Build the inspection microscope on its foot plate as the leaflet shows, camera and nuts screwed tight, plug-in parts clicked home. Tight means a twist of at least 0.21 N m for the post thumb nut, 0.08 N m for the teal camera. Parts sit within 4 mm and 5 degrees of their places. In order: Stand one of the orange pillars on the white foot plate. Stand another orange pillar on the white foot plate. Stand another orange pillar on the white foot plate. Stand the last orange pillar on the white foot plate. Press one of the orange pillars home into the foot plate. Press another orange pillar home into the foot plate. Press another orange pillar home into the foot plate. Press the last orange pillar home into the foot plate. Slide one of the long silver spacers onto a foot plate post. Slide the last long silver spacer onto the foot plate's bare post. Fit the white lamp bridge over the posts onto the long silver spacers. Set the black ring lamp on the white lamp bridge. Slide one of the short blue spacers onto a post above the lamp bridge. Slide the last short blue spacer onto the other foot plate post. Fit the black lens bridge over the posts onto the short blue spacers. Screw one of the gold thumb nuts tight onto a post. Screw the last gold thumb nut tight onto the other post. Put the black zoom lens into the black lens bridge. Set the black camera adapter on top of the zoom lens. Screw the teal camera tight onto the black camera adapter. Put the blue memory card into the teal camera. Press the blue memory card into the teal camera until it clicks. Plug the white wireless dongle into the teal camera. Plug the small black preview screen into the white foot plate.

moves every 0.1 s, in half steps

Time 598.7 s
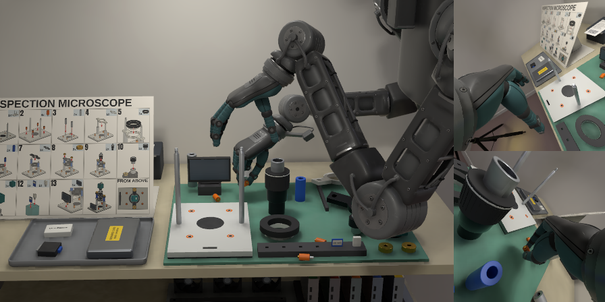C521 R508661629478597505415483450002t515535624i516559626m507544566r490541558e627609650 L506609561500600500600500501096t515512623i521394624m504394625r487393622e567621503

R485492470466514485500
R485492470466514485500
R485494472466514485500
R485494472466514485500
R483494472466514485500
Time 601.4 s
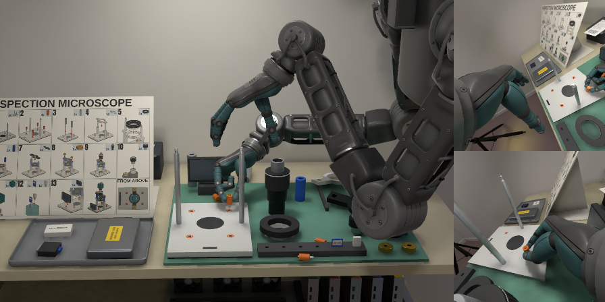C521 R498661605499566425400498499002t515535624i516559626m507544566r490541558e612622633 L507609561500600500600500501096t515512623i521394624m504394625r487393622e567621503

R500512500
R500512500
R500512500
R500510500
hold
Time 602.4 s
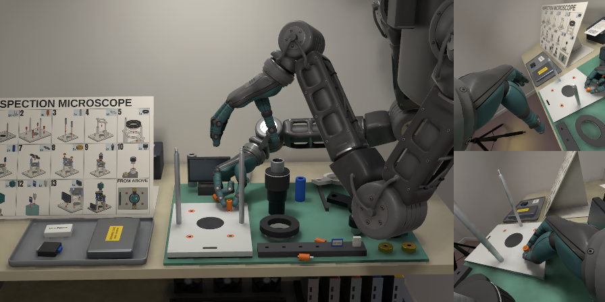C521 R498664605499566425400498499002t515534625i516560626m507544566r490541558e611623632 L506609561500600500600500501096t515512623i521394624m504394625r487393622e566621503

Rt500496500i500504500
Rt500491499i500509499m500500502r500500502
Rt500491500i499509500m500500505r500499504
Rt500494500i499506500r500499505
Rm500500505r500499505
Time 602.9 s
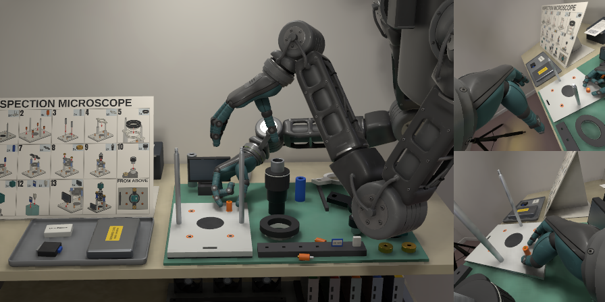C521 R498664605499566425400498499017t515525624i515570626m507544570r490540563e611623632 L506609561500600500600500501096t515512623i521394624m504394625r487393622e566621503

Rm500499503
Rm499500502r500500502
Rm499500502r500500501
Rr500500501
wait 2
R500492508
R500478524
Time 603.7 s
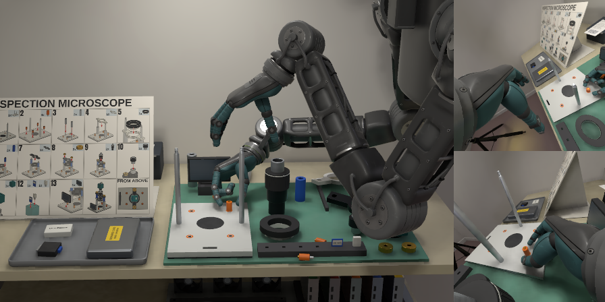C521 R498663606499566425400498499017t515525624i515570626m506543574r490540566e611622633 L506609561500600500600500501096t515512623i521394624m504394625r487393622e566621503

R499466540504498500500
R495462546512496502500
R491466540520492504500
R489476528528488505500
R488486518534486507500
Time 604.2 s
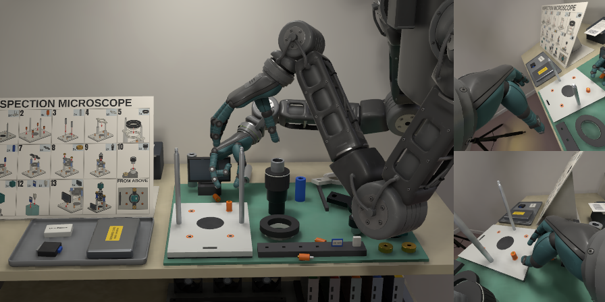C521 R496656616502577437400496492017t515525624i515570626m506543574r490540566e610620641 L506609561500600500600500501096t515512623i521394624m504394625r487393622e567621503

R488492514536486507500
R488492512536486507500
R488492514536486505500e482492522
R490492514536484505500e482494520
R490492512536484505500e482492522
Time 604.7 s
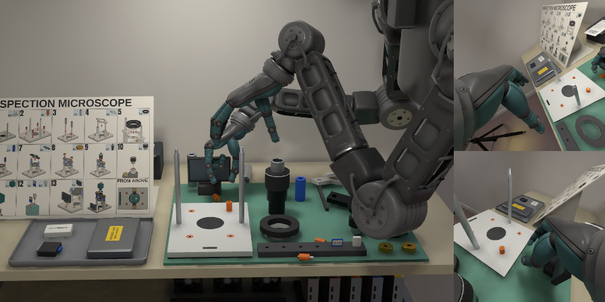C521 R493654620503594465403495478017t515525624i515570626m506543574r490540566e605618648 L506609561500600500600500501096t515512623i521394624m504394625r487393622e567621503

R488492512536486507500
R488492512536486507500
R490496512534486507500
R490504512534486505500
R494516510526490503500
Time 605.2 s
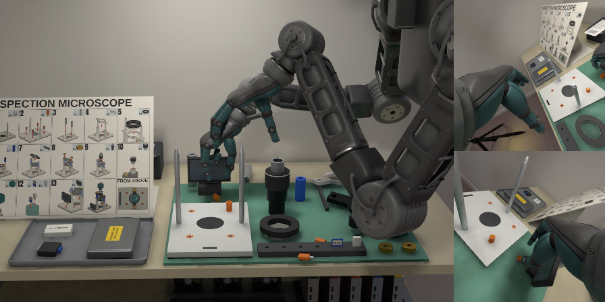C521 R491654625500600495406498465017t515525624i515570626m506543574r490540566e601615653 L506609561500600500600500501096t515512623i521394624m504394625r487393622e567621503

R496528504514494502500
R500530502
R500520500
R500508500500500502500
hold
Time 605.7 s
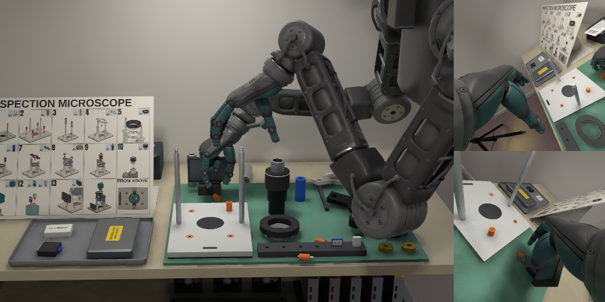C521 R490659625499600499407499464017t515525624i515570626m506543574r490540566e601615653 L506609561500600500600500501096t515512623i521394624m504394625r487393622e567621503

hold
hold
R498514500
R498530500
R500540500
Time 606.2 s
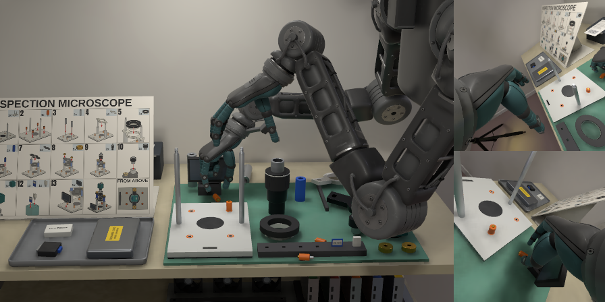C521 R490663625499600499407499464017t515525624i515570626m506543574r490540566e601616652 L506609561500600500600500501096t515512623i521394624m504394625r487393622e567621503

R500538502
R500534502502500500500
R500526500
R500516500
R500506500
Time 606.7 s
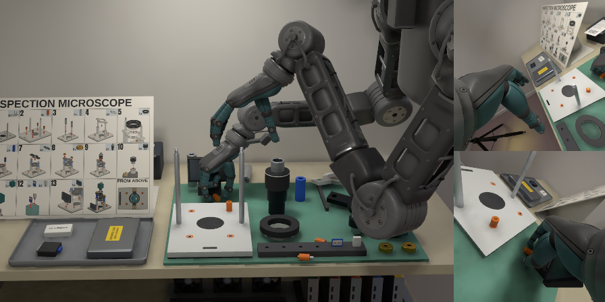C521 R490669626499600500407499464017t515524624i515569626m506543574r490540566e601617651 L506609561500600500600500501096t515512623i521394624m504394625r487393622e567621503

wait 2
Rt500505500i500494500
hold
Rt500505500i500493500
R504504502500500498500t500505500i501492499
Ri501491499
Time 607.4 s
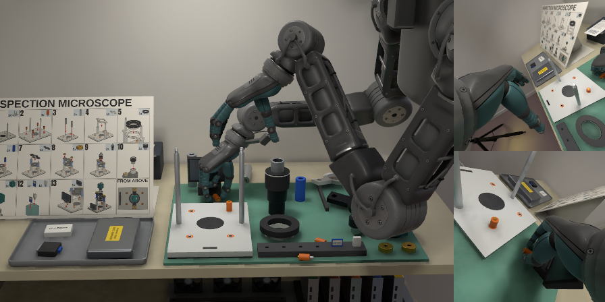C521 R489669625498600499407498464010t515530624i515566626m506543574r490540566e601617651 L506609561500600500600500501096t515512623i521394624m504394625r487393622e567621503

R504506502t500504500i501491499
Rt500504500i501493500
Rt500504500i501492499
Rt499500500i501491499
Rt500504498i501492497
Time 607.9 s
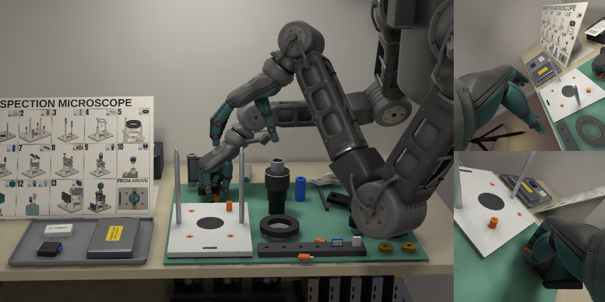C521 R489669625498600499407498464003t515534625i516560627m506543574r490540566e601617651 L506609561500600500600500501096t515512623i521394624m504394625r487393622e567621503

Rt501509497i502487495m500500498r500500497
R506506502t502514495i503485494m500500497
Rr500500497
Rm500500497r500500497
Rt501513496m501500497
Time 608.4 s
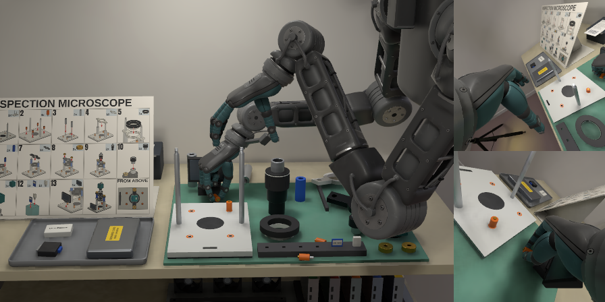C521 R489669626498600499407498464001t515534624i517558626m506544571r490540562e601617651 L506609561500600500600500501096t515512623i521394624m504394625r487393622e567621503

Rm501500497r500500497
hold
Rm500500497r500501497
R504494498500498498500
R504474498500496498500
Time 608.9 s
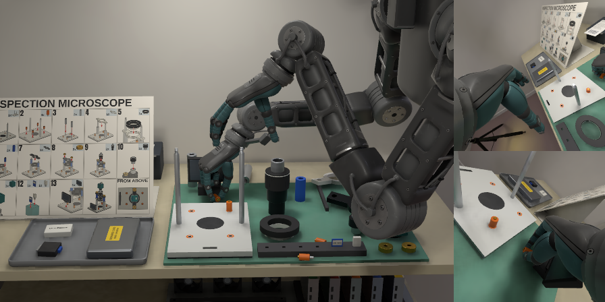C521 R490669625499600499407499463001t515534624i517558626m507544566r490541558e601617651 L506609561500600500600500501096t515512623i521394624m504394625r487393622e567621503

R502464494500488500500t502513496m500500497r500501498
R498472488500476500500
R498488480500466500500
R498496476500462500500m500501499r500501499
R498498476500460500500e468490517
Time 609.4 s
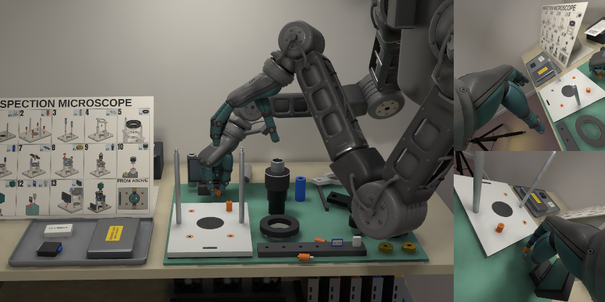C521 R490663622499600500417499444001t515534624i517558626m507544563r490542556e597613657 L506609561500600500600500501096t515512623i521394624m504394625r487393622e567621503

R498496476500460500500
R498494476500460500500
R498496476500460500500
R498496478498460500500
R498496476498460500500t503513496i501487495
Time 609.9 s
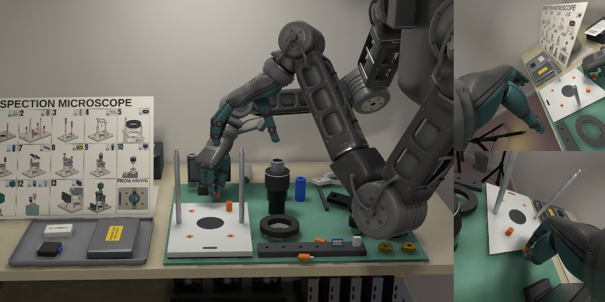C521 R489662616499600500442499419002t515534624i517558626m507545563r490543556e588611660 L506609561500600500600500501096t515512623i521394624m504394625r487393622e567621503

R498496476500460498500
R498496476500460498500
R498496476500460500500
R498498476500460500500
R498496476500460500500
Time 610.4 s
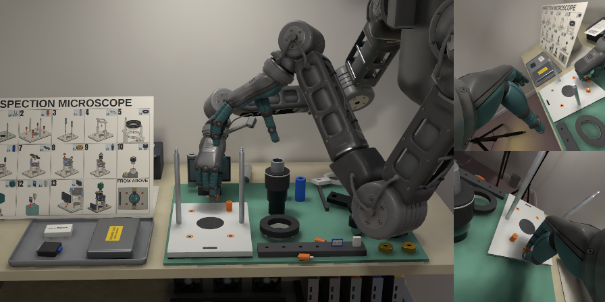C521 R489662610499600500474500403002t517534624i516557626m507545563r490543556e577610660 L507609561500600500600500501096t515512623i521394624m504394625r487393622e567621503

R498496476500460500500
R498496476500460500500
R497496474500460500500
R498500476500462500500
R498506482500468500500
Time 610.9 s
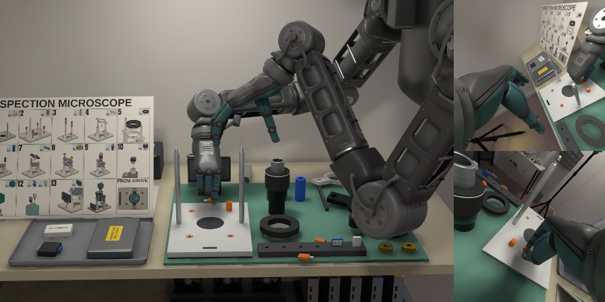C521 R488661604499600500506500400002t517534624i516557626m507545563r490543556e566609656 L506609561500600500600500501096t515512623i521394624m504394625r487393622e567621503

R500516488500478498500
R500524492
R500524498
R500514500
R500504500500500502500
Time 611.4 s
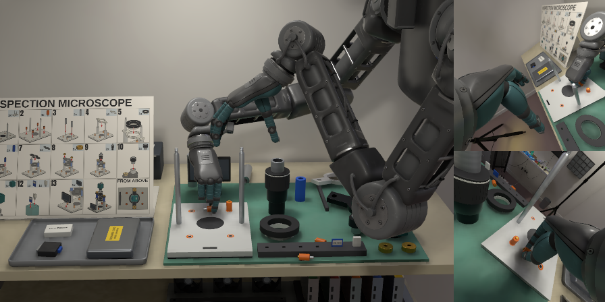C521 R488665602500600500519500402002t517534624i516557626m507545563r490543556e563609653 L506609561500600500600500501096t515512623i521394624m504394625r487393622e567621503

hold
hold
Rt500507498i501494498
Rt499500500i500500501
Rt500498500i500502500
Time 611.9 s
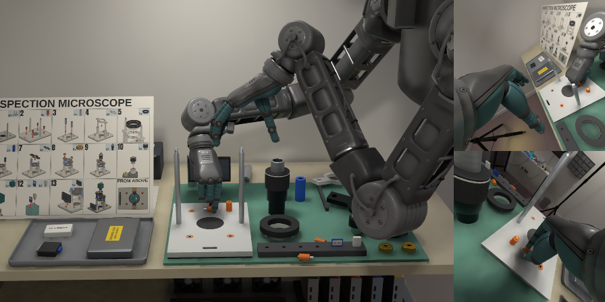C521 R488665602499600500519500402003t516533624i516558626m507545563r490543556e564609653 L506609561500600500600500501096t515512623i521394624m504394625r487393622e567621503

Rt500496500i499504500
Rt500493500i499510499m500500502r500499502
Rt499493500i499511499m500499505r500499505
Rt499497500i499510499m500499504r500499506
Rm499499507r500499505
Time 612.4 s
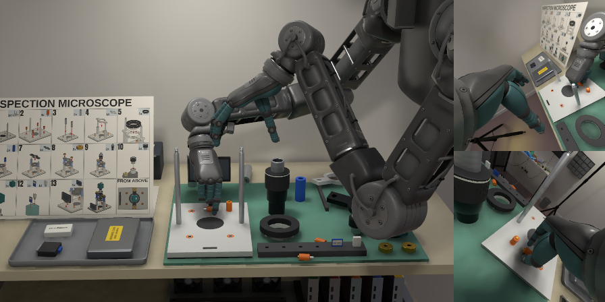C521 R488665602499600500519500402015t516526624i515568625m507544567r490542560e564609653 L506609561500600500600500501096t515512623i521394624m504394625r487393622e567621503

Ri500499501r500499505
Rt499500500m500500505r500499504
R502500500500500504500
R502500502498500512500t499502500m500500503
R504502502496500520500t500501500i500498500m500500502r500500501
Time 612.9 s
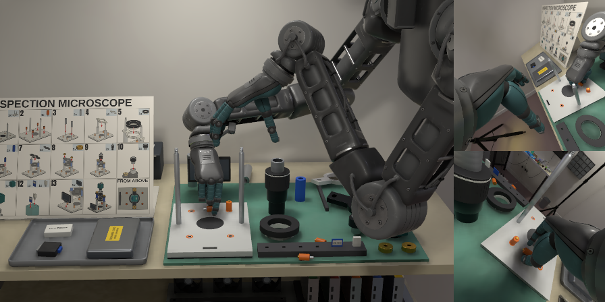C521 R488665602496600499519500402014t515526624i515568626m507543573r490540565e565610654 L506609561500600500600500501096t515512623i521394624m504394625r487393622e567621503

R506502504495500528500i500498499
R508502504493500532500i500498499
R508504502493500536500
R508502502493500536500
R506504500493500536500t500499500e560506509
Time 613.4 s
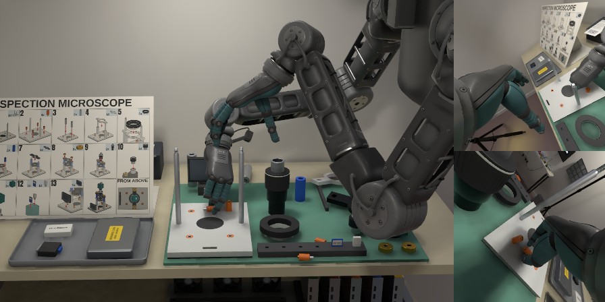C521 R488665602468595494519500402012t515528624i515566625m507543574r490540566e579610659 L506609561500600500600500501096t515512623i521394624m504394625r487393622e567621503

R506504500493500536500i500501500
R506504500493500536500
R506504502493500536500
R506504502493500536500
R506504502493500534500
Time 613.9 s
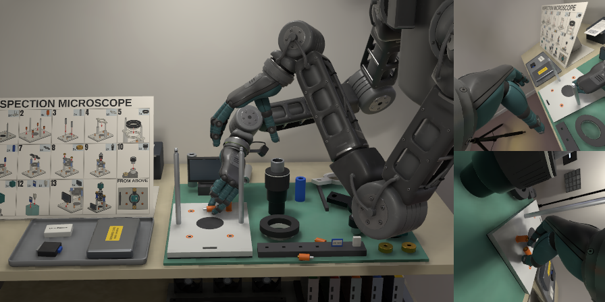C521 R489665602440580489519500402013t515527624i515567625m507543575r490540566e593611660 L506609561500600500600500501096t515512623i521394624m504394625r487393622e567621503

R504502502493500532500
R502502502495500528500
R502502500496500520500
R502502500498500512500
hold
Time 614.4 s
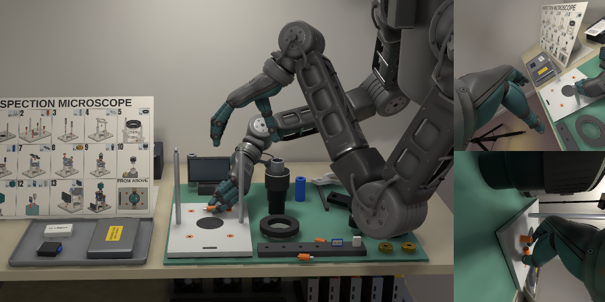C521 R489665602425565485519500402013t515527624i515567625m507543575r490540566e601612658 L507609561500600500600500501096t515512623i521394624m504394625r487393622e567621503

hold
hold
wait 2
R500502500500508500500t500505500i500497500
R500502500500514500500
R502504498500518500500
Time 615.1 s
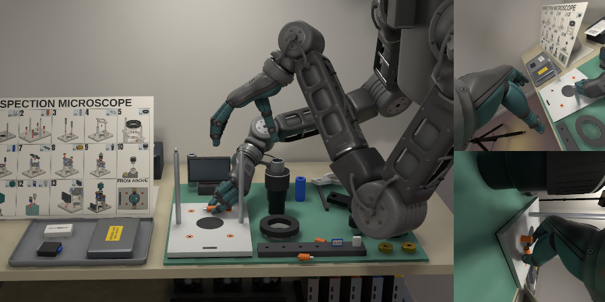C521 R489665602424564489514500401009t515530624i515565625m507543575r490540566e603612657 L506609561500600500600500501096t515512623i521394624m504394625r487393622e567621503

R502504500500518500500t500504500i500497500
R500502500500512500500t500504500i500497500
hold
Rt500504500i500496500
Rt500504500i500496500
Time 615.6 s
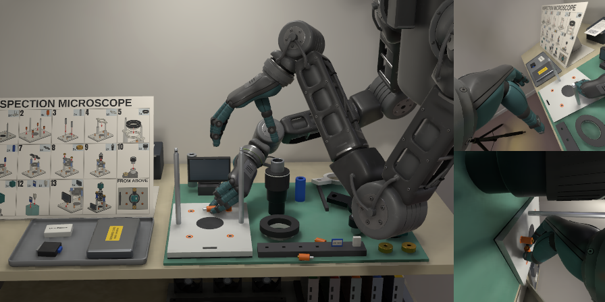C521 R489666603424564495506500400003t515535624i515562625m507543575r490540566e605613656 L506609561500600500600500501096t515512623i521394624m504394625r487393622e567621503

Rt500502500i500498500
Rt501504499i501496499m500500499r500500499
Rt501509497i501492497m500500497r500500497
R500498500t502512496i502488496
R500482500500502500500i502488496m500500497r500500497
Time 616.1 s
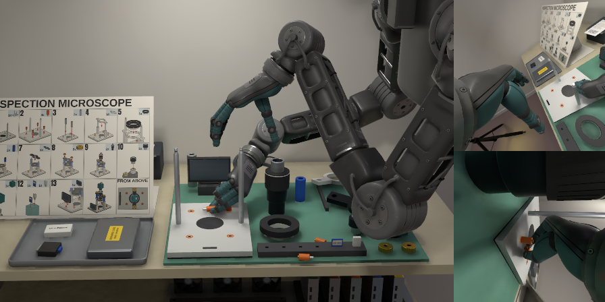C521 R489666603424564495506500400001t515537624i515561625m507543573r490540564e605613656 L506609561500600500600500501096t515512623i521394624m504394625r487393622e567621503

R498464502498504496500t501510497i502489497m500500497r500500497
R494466502492510488500t500506498i501493498m500500497
R490480502484516480500t500504499i500494499m500500497r500500497
R488490498480520476500m500500497e492516480
R488494498479522474500t501505498i501494498m500500497r500501498
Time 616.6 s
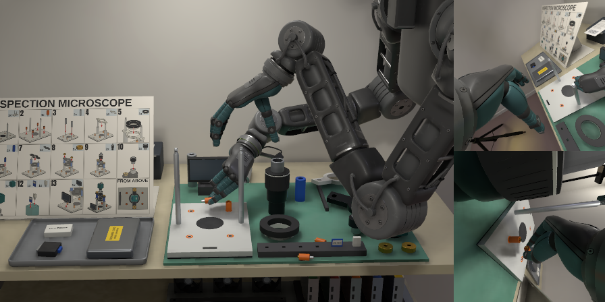C521 R488660603431573496495490401001t515536624i515561626m507544568r490541560e604614655 L506609561500600500600500501096t515512623i521394624m504394625r487393622e566621503

R488494500479522474500m500501498
R488494502479522474500
R486494502479522474500
R486494502479522474500
R488496500479522472500
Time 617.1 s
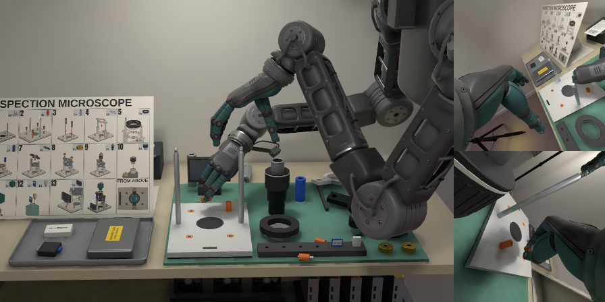C521 R485659603449586493473476407002t515536624i516560625m507545566r490541559e601617651 L506609561500600500600500501096t515512623i521394624m504394625r487393622e566621503

R488496502479522472500
R488496502479522474500
R486494502481522474500
R486496502481522474500
R488496502479522474500
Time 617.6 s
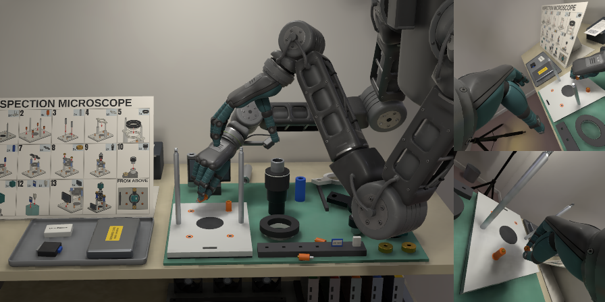C521 R483658603468594485449470420002t515536624i516560625m507545566r490541559e596619647 L506609561500600500600500501096t515512623i521394624m504394625r487393622e566621503

R488496502479522474500
R488496504479522472500e482508478
R486496504479522472500e482508478
R486496502479522474500
R488496502479522474500
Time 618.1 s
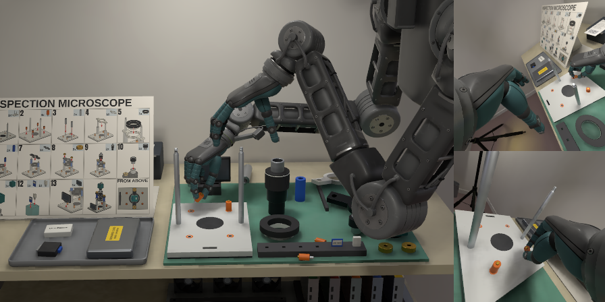C521 R480657604486595472428471438002t515536624i516560625m507545566r490541559e592621643 L506609561500600500600500501096t515512623i521394624m504394625r487393622e567621503

R488496502479522474500
R488498502479522474500
R488498504479522474500
R488498504479522472500
R488498504481522472500
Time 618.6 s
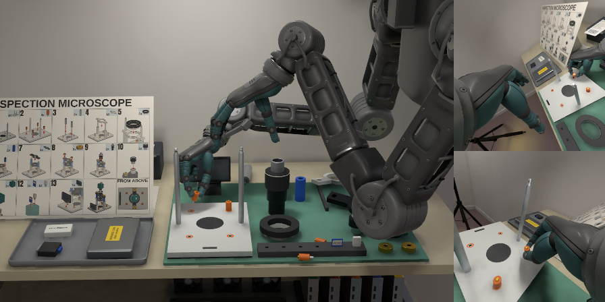C521 R478656604501589455411480458002t515536624i516560625m507545566r490541559e587622639 L507609561500600500600500501096t515512623i521394624m504394625r487393622e567621503

R488498502481522474500
R490498502479522474500
R490500504479522474500
R490500504484520476500
R494512502488514484500
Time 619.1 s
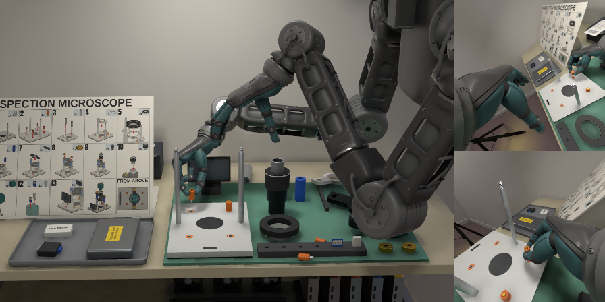C521 R475656604510579440403496478002t515536624i516560625m507545566r490541559e584623637 L506609561500600500600500501096t515512623i521394624m504394625r487393622e567621503

R496522500494508492500
R498520500
R498508500
R500502502500500500500
hold
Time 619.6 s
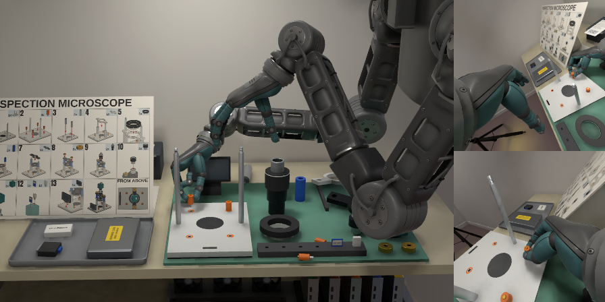C521 R475659604511577437402499482002t515536624i516560625m507545566r490541559e583623636 L506609561500600500600500501096t515512623i521394624m504394625r487393622e567621503

hold
hold
hold
R500502500
R500504500498500498500
R500508500498500496500
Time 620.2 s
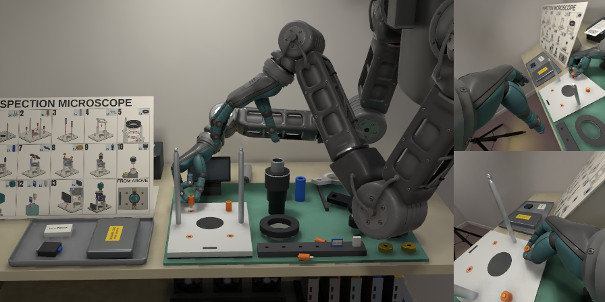C521 R475660604512576436402500482002t515536624i516560625m507545566r490541559e583623636 L507609561500600500600500501096t515512623i521394624m504394625r487393622e567621503

R500510500
R500510500
R500512500
R500512500
R500512500
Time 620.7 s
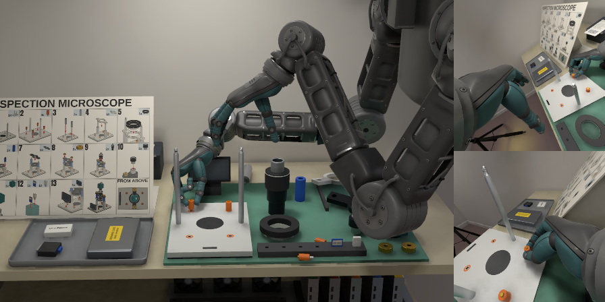C521 R475662604512576436402501482002t515536624i516561625m507545566r490541559e582623635 L506609561500600500600500501096t515512623i521394624m504394625r487393622e567621503

R500508500
hold
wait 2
Lm500501500
Li498500500m500515500r500508501
Li496500500m500547485r500538496
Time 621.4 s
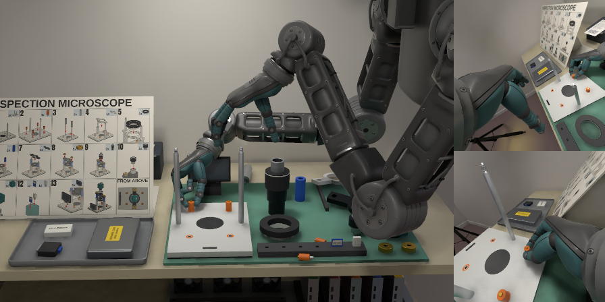C521 R475663604512576436402501482002t515536624i516561625m507545566r490541559e582623635 L506609561500600500600500501096t515512623i521394624m504397625r487395622e567621503

Li495500500m501555465r502563471
Lm502543453r502555450
Li498500500m502519463r503529453
Lr501505472
Rt500506499
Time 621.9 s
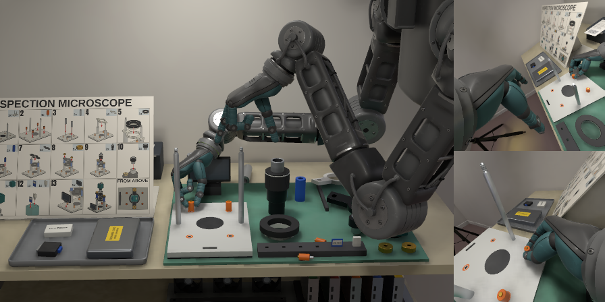C521 R475663604512576436402501482002t515536624i516561625m507545566r490541559e582623635 L506609561500600500600500501071t515512623i516395624m506457575r490460569e567621503

Lr500499495
Rt500503499i501497499 L508510498t500489501i500511501e502504486
Rt500500499i500500501 L520528492504502500500e507512460
Rt500498500i499502500 L534550485506504500500t500486501i500514501e527520437
Rt500496500i499504500 L546568479508506500500t500488500i500513500e555524427
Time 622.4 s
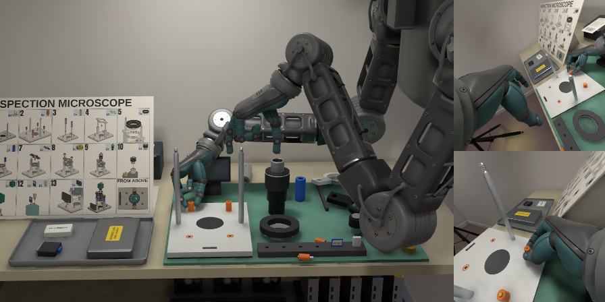C521 R475663604512576436402501482004t515534624i515562626m507545566r490541559e582623635 L511616559500600502600500499051t515499624i516408625m506457574r490460566e569623496

Rt501492500i500506499m500500502r500500502 L554578477508508500500t500487500i500513500
Rt500493500i500505500m500499505r500499504 L558582477510508498500t500487500i500512500
R498490508i500502500r500499505 L558582475510506498500t500494500i500505500
R496474520m499499505r500499505 L556582475510506500500t501479497i501520497m500500498r500500498e590500420
R495456534504500502500 L556584477510508500500t500498500i500502500m500499500r500500501e588492420
